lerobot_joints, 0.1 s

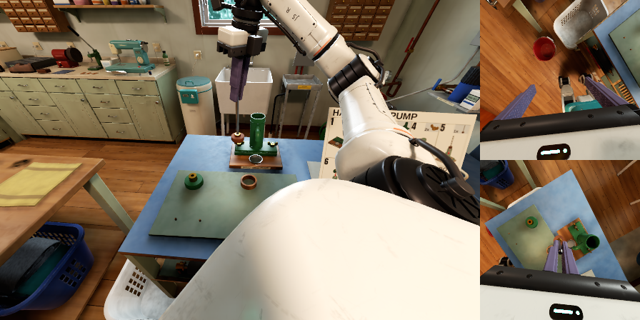R joints 111 74 -74 89 -89 116 22, 428 -488 305, 19 -2 -98, -14 -99 -1, 10. L joints 119 42 -82 114 122 -105 78, 338 158 288, 0 0 -100, 0 -100 0, 128. Torso joints 374. Base. Head -55 40. Camera 119 -70 492, 44 -62 -65, -82 -58 0
{"right_j1.pos": 111.3, "right_j2.pos": 74.3, "right_j3.pos": -74.2, "right_j4.pos": 88.6, "right_j5.pos": -88.8, "right_j6.pos": 116.2, "right_j7.pos": 22.5, "right_grip.pos": 7, "left_j1.pos": 119.1, "left_j2.pos": 42.4, "left_j3.pos": -81.9, "left_j4.pos": 114.3, "left_j5.pos": 122.0, "left_j6.pos": -105.0, "left_j7.pos": 78.0, "left_grip.pos": 100, "t1.pos": 373.8, "forward.pos": 0.0, "left.pos": 0.0, "turn_left.pos": 0.0, "pan.pos": -54.9, "tilt.pos": 40.2}

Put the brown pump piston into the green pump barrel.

{"right_j1.pos": 126.4, "right_j2.pos": 69.8, "right_j3.pos": -89.4, "right_j4.pos": 75.3, "right_j5.pos": -89.2, "right_j6.pos": 115.4, "right_j7.pos": 13.3, "right_grip.pos": 0, "left_j1.pos": 119.1, "left_j2.pos": 42.5, "left_j3.pos": -81.8, "left_j4.pos": 114.4, "left_j5.pos": 122.0, "left_j6.pos": -105.0, "left_j7.pos": 78.0, "left_grip.pos": 100, "t1.pos": 374.1, "forward.pos": 0.3, "left.pos": -0.1, "turn_left.pos": 0.0, "pan.pos": -54.8, "tilt.pos": 40.2}
